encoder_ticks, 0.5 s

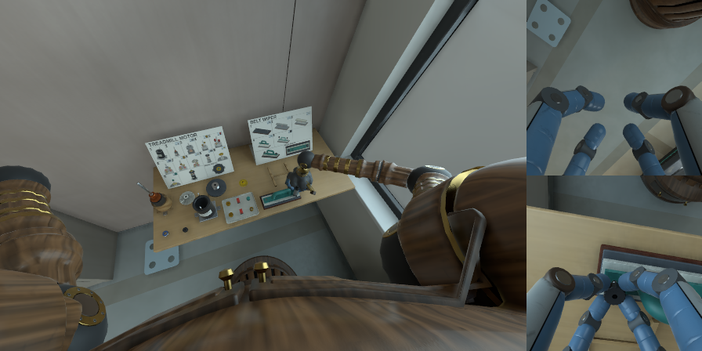R joints 65 62 -120 105 54 -72 -10, 535 -288 884, 0 0 -100, 47 89 0, 22, tips 0 -20 178, 21 0 179, 0 21 179, -20 0 179. L joints 37 75 99 140 -74 -96 -88, -7 594 1174, 0 0 -100, 0 -100 0, 40, tips 0 30 179, 30 0 179, 0 -29 179, -30 0 179. Torso joints 569. Base. Head -10 58. Camera 103 -12 1799, 52 -10 -85, -18 -98 0
2793,2752,684,3238,2657,1230,1939,22,0,-20,178,21,0,179,0,21,179,-20,0,179,2473,2906,3170,3638,1205,957,1051,40,0,30,179,30,0,179,0,-29,179,-30,0,179,569,0,0,2048,1929,2708

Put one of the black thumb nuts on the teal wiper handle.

2804,2729,690,3228,2637,1222,2000,6,0,-11,173,7,0,171,0,6,171,-6,-1,171,2473,2906,3170,3638,1205,957,1051,40,0,30,179,30,0,179,0,-30,179,-30,0,179,569,0,0,2048,1929,2708
